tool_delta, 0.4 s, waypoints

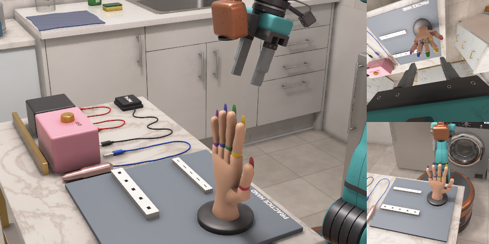R 120 330 980, -30 94 -15, 45 0 -89, 60. Camera 674, 0 40 92, 100 1 0

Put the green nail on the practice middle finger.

R505500502500499501500
